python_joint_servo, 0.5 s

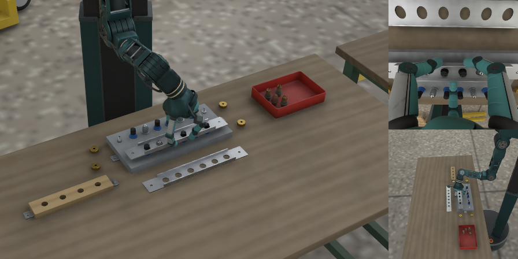R joints -22 -1 104 36 -85 118, 353 182 51, 0 0 -100, -5 -100 0, 53, tips 0 -33 151, 28 16 151, -34 20 152. Torso joints 813. Base. Camera 1784 60 1229, -77 9 -63, 8 100 4
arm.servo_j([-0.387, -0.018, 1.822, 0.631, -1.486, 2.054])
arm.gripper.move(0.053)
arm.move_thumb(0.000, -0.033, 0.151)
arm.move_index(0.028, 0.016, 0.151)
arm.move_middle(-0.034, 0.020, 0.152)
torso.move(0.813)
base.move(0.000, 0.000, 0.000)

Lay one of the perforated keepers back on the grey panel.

arm.servo_j([-0.387, -0.019, 1.784, 0.633, -1.454, 2.030])
arm.gripper.move(0.038)
arm.move_thumb(0.000, -0.026, 0.149)
arm.move_index(0.019, 0.011, 0.148)
arm.move_middle(-0.019, 0.011, 0.147)
